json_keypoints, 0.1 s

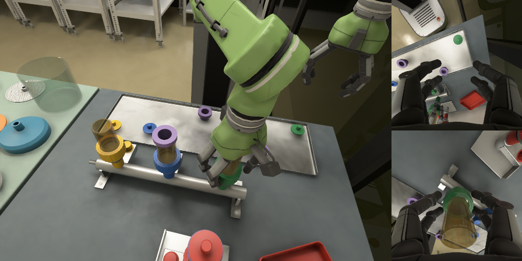R 651 -33 136, -1 0 -100, 48 -88 0, 55, tips 18 -35 146, 18 36 146, -18 37 146, -18 -36 146. L 458 199 228, 1 0 -100, 51 86 0, 60, tips 18 38 146, 18 -37 146, -18 -38 147, -18 38 147. Base. Camera 879 -109 518, -65 1 -76, -4 100 4
{"right": {"points": [651.5, -32.2, 256.4, 632.6, 0.4, 136.4, 668.7, -65.5, 136.3], "thumb": [18.4, -35.4, 146.4], "index": [18.4, 35.7, 146.3], "middle": [-18.4, 36.5, 146.3], "ring": [-18.4, -36.0, 146.4]}, "left": {"points": [457.0, 199.0, 348.3, 477.8, 233.4, 228.5, 437.6, 164.7, 228.2], "thumb": [18.2, 38.2, 146.3], "index": [18.4, -37.5, 146.3], "middle": [-18.4, -38.1, 146.7], "ring": [-18.4, 38.0, 146.5]}, "base": [0.0, 0.0, 0.000]}

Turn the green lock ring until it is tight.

{"right": {"points": [651.5, -33.0, 256.4, 633.1, -0.7, 136.5, 668.4, -65.8, 136.4], "thumb": [18.4, -33.0, 146.4], "index": [18.4, 33.4, 146.3], "middle": [-18.4, 33.9, 146.3], "ring": [-18.4, -33.6, 146.3]}, "left": {"points": [457.3, 198.8, 348.2, 478.3, 233.7, 228.4, 437.7, 164.5, 228.1], "thumb": [19.0, 39.0, 146.4], "index": [18.4, -37.3, 146.3], "middle": [-18.4, -37.9, 146.7], "ring": [-18.4, 39.0, 146.5]}, "base": [0.1, -0.2, 0.000]}
